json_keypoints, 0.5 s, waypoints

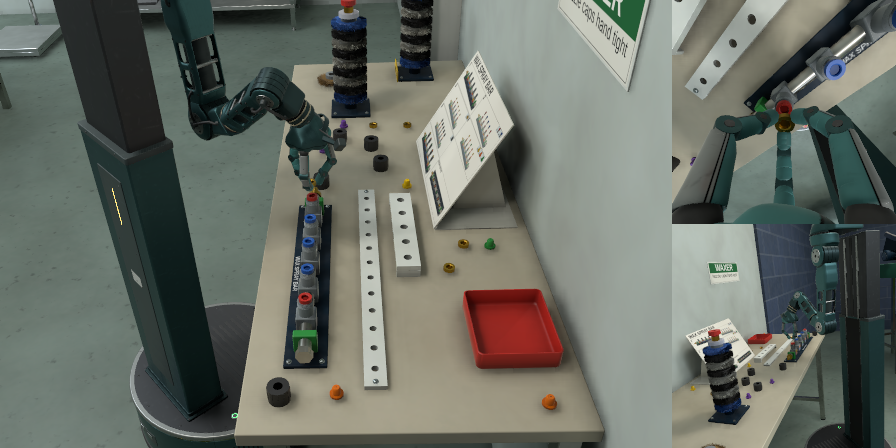R 163 -283 133, 0 0 -100, -92 39 0, 18, tips 0 -16 152, 16 9 152, -16 9 152. Base. Camera -594 -1270 895, 52 63 -58, 75 -66 -3
{"arm": {"points": [162.6, -283.1, 252.9, 180.4, -290.7, 133.0, 145.0, -275.7, 132.9], "thumb": [0.0, -16.2, 152.2], "index": [15.6, 9.0, 152.3], "middle": [-15.8, 9.1, 151.8]}, "base": [0.0, 0.0, 0.000]}

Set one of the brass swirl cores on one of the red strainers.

{"arm": {"points": [164.1, -284.4, 238.9, 175.0, -289.1, 119.0, 153.4, -279.9, 118.9], "thumb": [0.0, -5.5, 146.8], "index": [2.5, 1.5, 145.1], "middle": [-3.1, 1.9, 144.7]}, "base": [-0.2, 0.0, 0.000]}
